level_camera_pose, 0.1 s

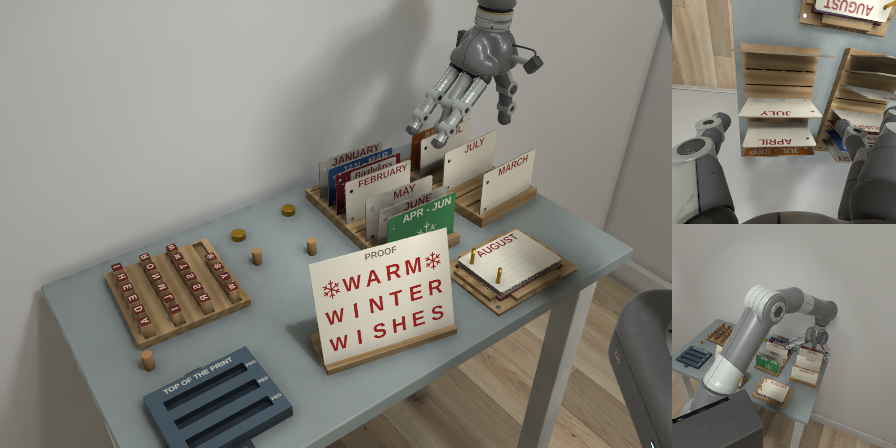R 236 556 1032, -7 100 -6, -78 -9 -61, 146, tips 0 -86 176, 30 125 157, 0 83 178, -30 124 157. Base. Camera 692, -1 60 80, 100 2 0
R559639508493600494422491439146t500500500i500500500m500500500r500500500 B500500500

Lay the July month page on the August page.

R559640508493600495422491439146
